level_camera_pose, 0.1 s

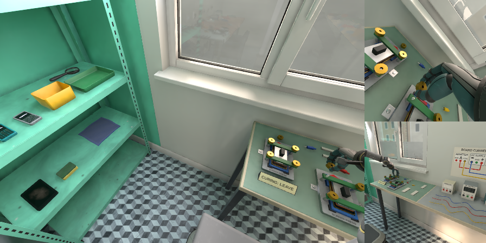R 546 495 262, 0 100 -1, 48 1 88, 19, tips 13 23 104, 18 55 105, 4 54 106. Base. Head 26 45. Camera 593, 0 71 70, 100 0 0
R637624316500600499548501588019t500500500i500500500m500500500 B500500500 E500500

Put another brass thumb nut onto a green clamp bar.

R636624315500600500500500600004t501511497i499494498m500495498 E499500
